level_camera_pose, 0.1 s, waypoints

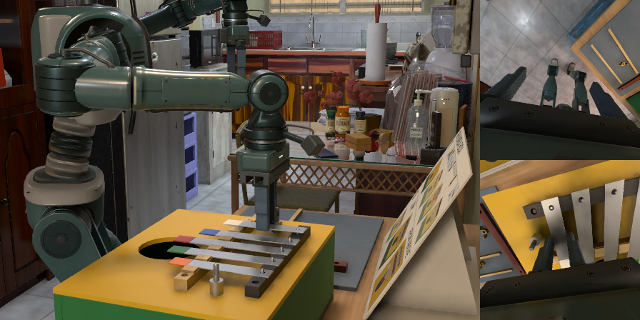R 39 324 986, 0 100 0, -35 0 -94, 23. L -12 149 1694, 0 100 0, 22 0 -98, 110. Base. Camera 498, 0 22 98, 100 1 0
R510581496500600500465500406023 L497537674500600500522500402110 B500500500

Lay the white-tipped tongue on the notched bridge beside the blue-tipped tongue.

R510583496500600500465500406015
